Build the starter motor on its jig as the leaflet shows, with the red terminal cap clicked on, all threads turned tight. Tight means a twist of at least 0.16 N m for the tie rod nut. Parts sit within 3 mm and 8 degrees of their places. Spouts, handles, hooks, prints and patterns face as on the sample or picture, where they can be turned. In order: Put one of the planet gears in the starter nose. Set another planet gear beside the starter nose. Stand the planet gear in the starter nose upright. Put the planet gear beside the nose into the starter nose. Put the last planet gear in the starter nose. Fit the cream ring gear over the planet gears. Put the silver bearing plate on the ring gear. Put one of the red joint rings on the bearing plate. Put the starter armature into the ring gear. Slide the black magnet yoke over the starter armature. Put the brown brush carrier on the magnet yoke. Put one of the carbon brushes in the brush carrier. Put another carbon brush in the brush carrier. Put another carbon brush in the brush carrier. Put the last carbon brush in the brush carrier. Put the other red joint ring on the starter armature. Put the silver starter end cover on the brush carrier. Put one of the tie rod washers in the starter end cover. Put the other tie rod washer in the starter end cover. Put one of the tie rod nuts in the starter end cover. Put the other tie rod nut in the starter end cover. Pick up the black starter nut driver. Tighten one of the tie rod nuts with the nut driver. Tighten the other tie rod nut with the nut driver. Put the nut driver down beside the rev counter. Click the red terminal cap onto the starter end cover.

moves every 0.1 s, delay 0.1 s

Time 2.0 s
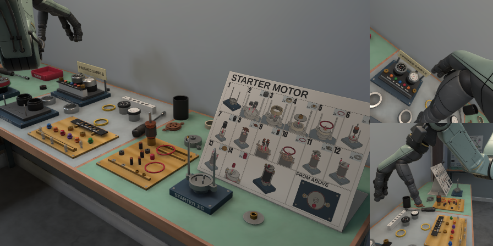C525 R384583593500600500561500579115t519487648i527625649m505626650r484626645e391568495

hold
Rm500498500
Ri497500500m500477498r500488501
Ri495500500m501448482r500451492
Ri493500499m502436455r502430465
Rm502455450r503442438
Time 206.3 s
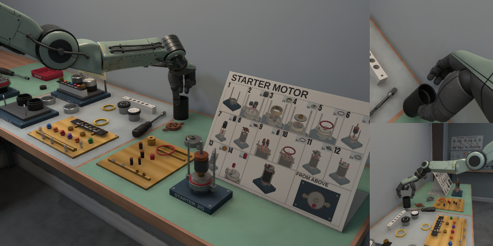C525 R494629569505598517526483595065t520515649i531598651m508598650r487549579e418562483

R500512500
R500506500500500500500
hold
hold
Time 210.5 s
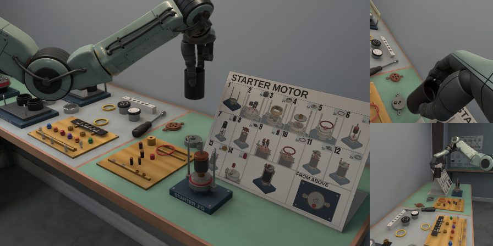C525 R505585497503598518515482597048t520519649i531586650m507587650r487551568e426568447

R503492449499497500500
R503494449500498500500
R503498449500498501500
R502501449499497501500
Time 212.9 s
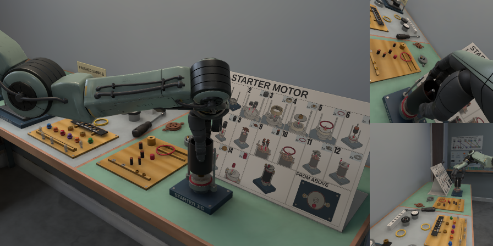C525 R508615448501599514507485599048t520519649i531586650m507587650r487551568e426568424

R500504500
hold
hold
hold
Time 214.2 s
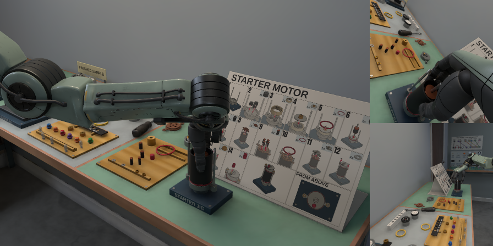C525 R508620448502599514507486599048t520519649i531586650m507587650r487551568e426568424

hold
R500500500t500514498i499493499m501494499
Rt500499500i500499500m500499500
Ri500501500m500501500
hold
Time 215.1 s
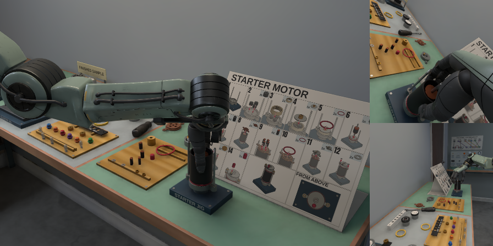C525 R508620448502599514507486599055t519516649i532590650m508590650r487551568e426568424

Rt500497500i499508500r500499506
Rt499500500m500504500r500499507
Rt500502500r500499506
Rt500502500r500499505
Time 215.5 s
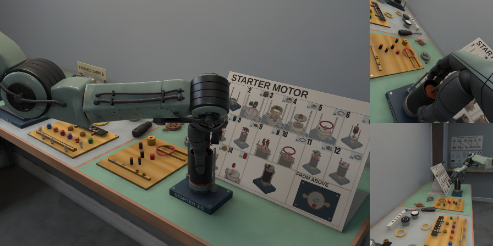C525 R508620448502599514507486599065t519514649i531597650m508598650r487549576e426568424

Rr500499503
Rm501499500
Rr500500501
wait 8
R500494500
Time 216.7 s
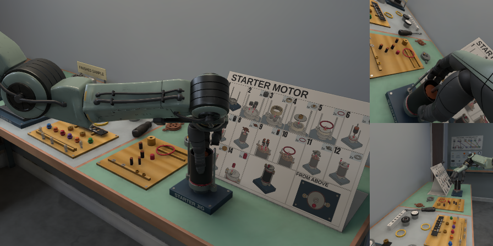C525 R508620448502599514507486599064t520515649i531597650m509597650r487549580e426568424

R500486500
R500478500
R499473500
R500475500
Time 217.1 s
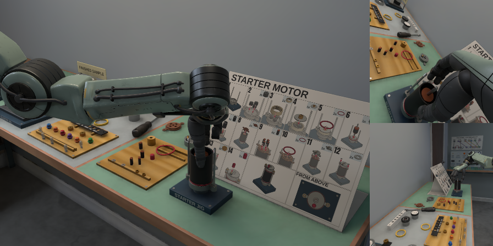C525 R508613448502599514507486599064t520515649i531597650m509597650r487549580e426568424

R500481500500500500500
R500490500
hold
hold
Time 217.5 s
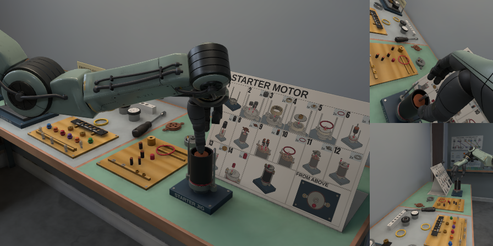C525 R508606448502599514507486599064t520515649i531597650m509597650r487549580e426567424

hold
Rt500497501i499504501m499495498
Rt500489501i496513501m498474485
Rt500481500i493520500m498460463
Rt500481499i492517499m500465453
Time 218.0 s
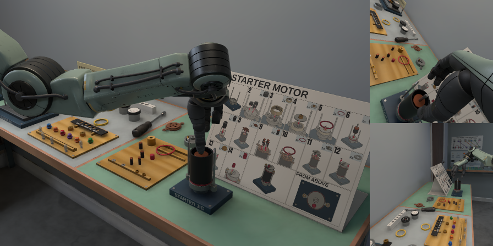C525 R508606448502599514507486599066t519507650i528607651m507578640r487549580e426567424

Rt500483498i493514497m501485462
Rm501495481
Rm501497492
Rm500499494
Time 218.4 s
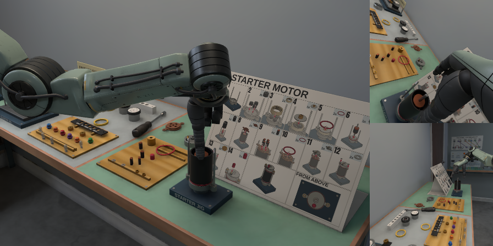C525 R508606448502599514507486599082t519488648i520624649m507554596r487549580e426567424

hold
hold
hold
R499498507500503500500t500508501i500492501
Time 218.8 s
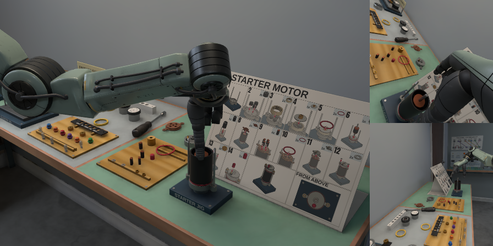C525 R508606448502599514507486599083t519487647i520625648m508553590r487549580e426567424

R498496515499507500500t500511501i500488501
R496495525499511500500t500513501i500487501
R495492533499515500500t500511500i500490500
R495492537499517500500t500511500i500490500
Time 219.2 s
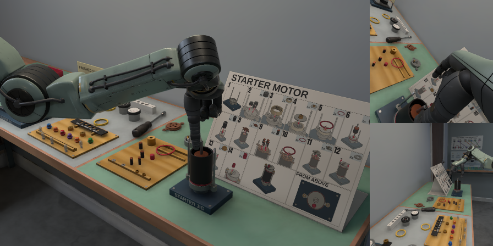C525 R507604458504599512523487597061t520502649i520610650m508553590r487549580e420574429

R495492539499518500500t500510499i500490496
R494494539499518501500t500510494i500489491
R494497540499518501500t501511486i501490486
R494500540499518500500t502510482i502493487
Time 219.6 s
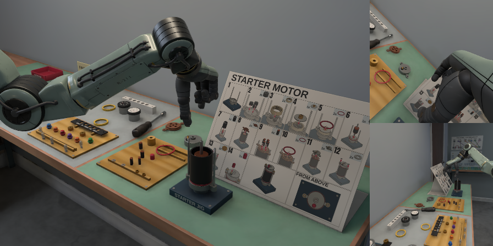C525 R504601475506599509549490587038t520516642i520594640m508553590r487549580e412582439

R493503540499518500500t501504490i501497492
R493505539500518501500t501504493i500500499
R493506539500518501500t500502497i500498497
R493509540499518501500
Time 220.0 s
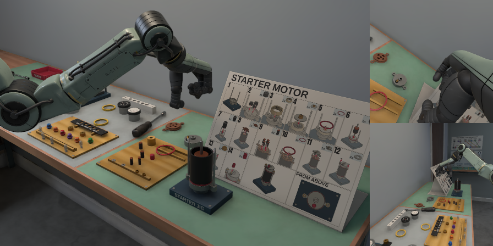C525 R501603492506600506571491570030t522523629i521591633m508553590r487549580e405587449

R492512540499518501500t501500499
R491516540499518500500t501500500
R491518539499518500500
R491520539500518501500
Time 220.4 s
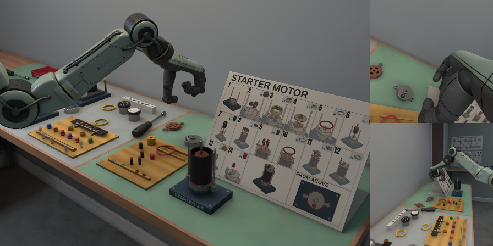C525 R498610510506600502588494548028t523523629i522589630m508553590r487549580e398589459

R491521539500518501500t499500500
R491524540499518501500
R491527539500518501500
R490529538500517501500
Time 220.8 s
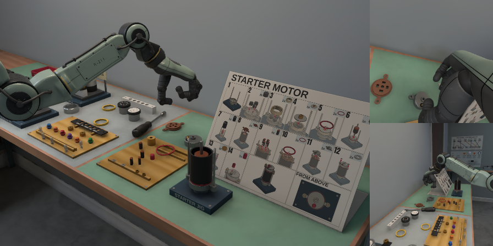C525 R494619525504600501597496525028t522524629i522589630m508553590r487549580e395589466

R490530537500517501500
R491529535500516501500
R492527531500515500500
R493520524500511500500
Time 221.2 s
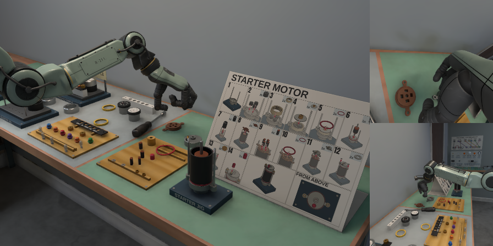C525 R490633542502600499600497497028t522524629i522589630m508553590r487549580e395583480

R495513516501507500500
R498506507501504500500
hold
hold
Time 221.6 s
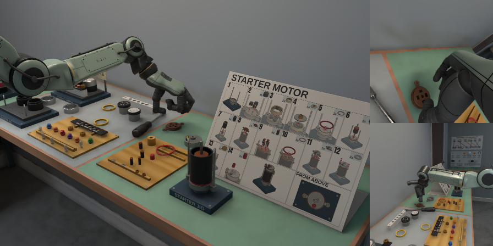C525 R488637546502600499599498490028t522524629i522589630m508553590r487549580e395580484

R500499500
hold
hold
R500508499
R500517499
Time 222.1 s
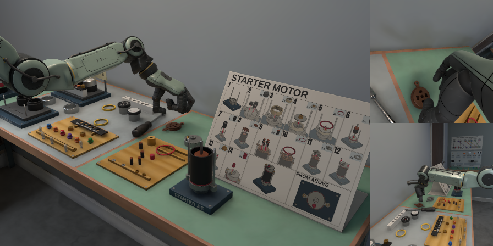C525 R488637547502600500600498490028t522524629i522589630m508553590r487549580e395580484

R500521499
R500520500
R500517500
R500512500
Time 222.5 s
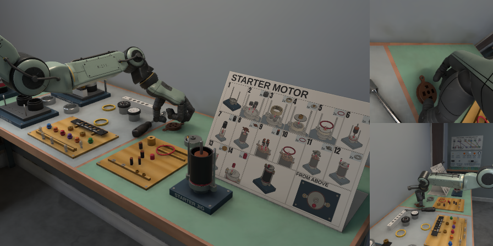C525 R488646546502600500600498490028t522524629i522589630m508553590r487549580e396580485

R500506500
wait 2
Rt500502500i500499500
Rt501505500i501495500
hold
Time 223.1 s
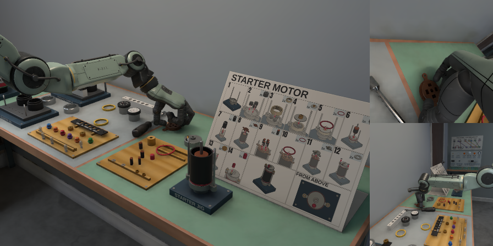C525 R488648546502600500600498490026t522525629i522587630m508553590r487549580e396580485

Rt500504500i500495500
Rt500502499i500498499m500500499
Rt500505498i500495498m500500496r500500497
Rt500507497i501493497r500500496
Rm501500496
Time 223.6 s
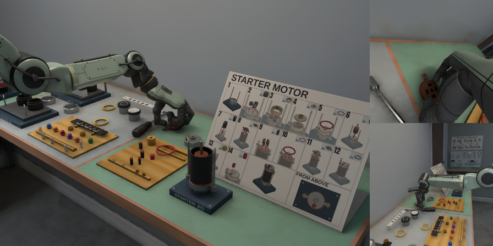C525 R488648546502600500600498490025t522526629i522587630m508553587r487549577e396580485

Rt500508498i501492498m501500496r500500497
Rm500500496r500500497
Rt501508498m500500496r500500497
R500499500m500500496r500501497
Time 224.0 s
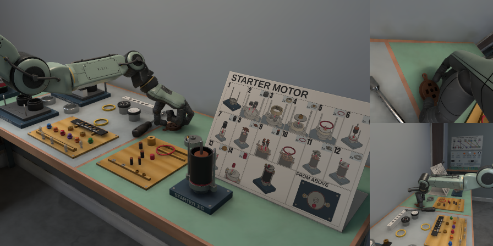C525 R488648546502600500600498490025t522526629i522587631m508553582r487549574e396580485

R500492500m500500496r500501497
R500482499
R501470494500497500500m500501497r500501497
R503462488500494500500
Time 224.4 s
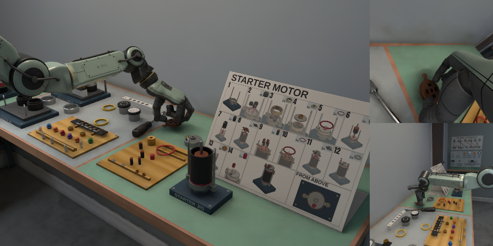C525 R488643546502600500600498491025t522526629i522586631m508553578r487550570e395580484

R506461478500489501500
R508463470500485501500r500501499
R510465465500483500500
R511466465500482500500
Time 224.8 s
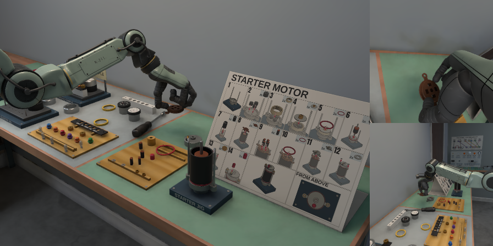C525 R491626536502600500600498509025t522526629i522586631m508554576r487551568e394585476

R510468464500481501500
R509471464500481501500
R509475464500482500500
R509478463500482500500
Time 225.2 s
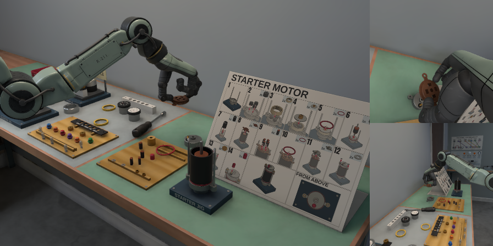C525 R495612520502600501593497537025t522526629i522586631m508554576r487551568e397588466

R509480463499482501500
R509481464500482501500
R509483464500482500500
R508485463500482500500
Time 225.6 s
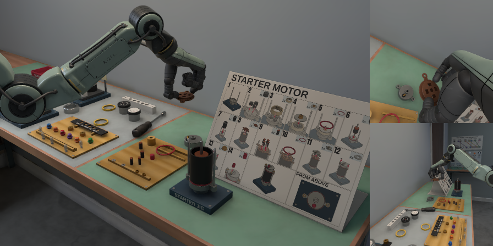C525 R499604504502600501579498561025t522526629i522586631m508554576r487551568e403586457

R508488463500482501500
R507493464500482501500
R507495464500481500500
R507496464500481500500
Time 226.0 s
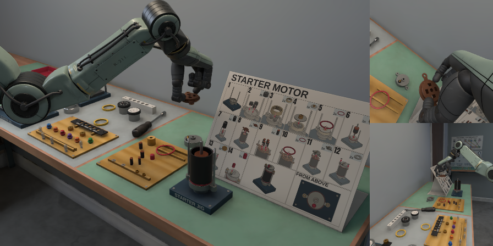C525 R502599488502600502559497581025t522526629i522586631m508554576r487551568e411582449

R507497464500482501500
R506499464499482501500
R506503463499482500500
R505507464500482500500
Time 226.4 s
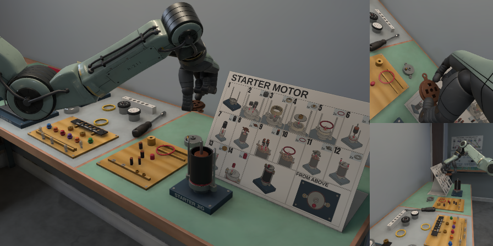C525 R505599472501600502533498594025t522526629i522586631m508554576r487551568e419576440

R505509464500482501500
R505510464500482500500
R505511466500483500500
R504511469499485500500
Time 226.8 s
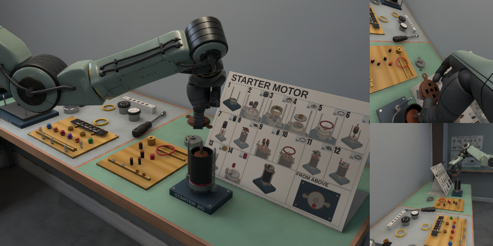C525 R507603456501600503506497600025t522526629i522586631m508554576r487551568e426568432

R503511478499489500500
R501511488499493500500
R500507495
hold
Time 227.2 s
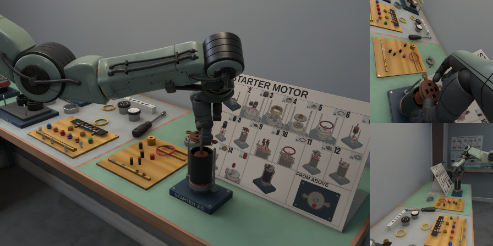C525 R508608448500600502491498600025t522526629i522586631m508554576r487551568e432561427

hold
hold
R500501500501499500500
R500503500502498500500
R500505500
